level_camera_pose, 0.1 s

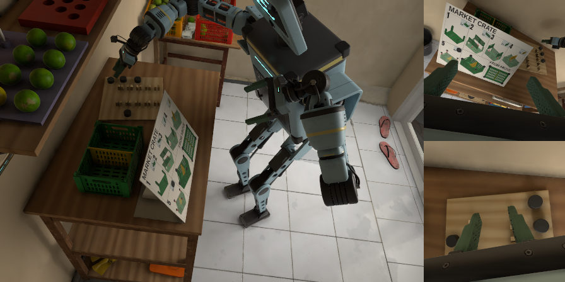R -345 1005 1204, -56 80 -20, -25 7 96, 43. L 185 701 731, -79 61 12, 0 -20 98, 110. Base. Camera 1145, 8 77 63, 100 -10 0
R414751551444580480475507596043 L546675433421561512500480598110 B500500500

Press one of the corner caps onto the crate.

R412754557442575469461507592043
